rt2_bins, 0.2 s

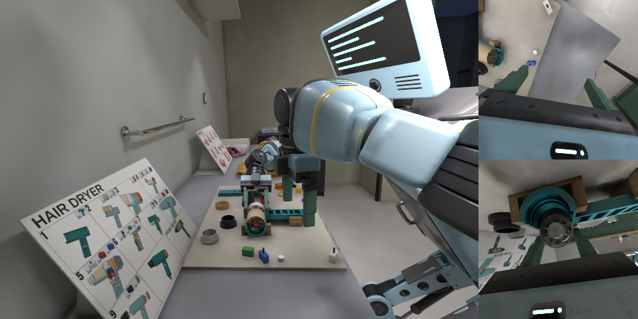R 558 4 74, -10 82 -57, -99 -13 -1, 57. L 430 265 202, -1 0 -100, -34 94 0, 110. Base. Camera 441 748 424, 21 -95 -23, -98 -21 -5

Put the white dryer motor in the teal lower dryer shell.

0 128 128 125 128 128 128 131 128 128 128 128 128 128 0 128 128 128
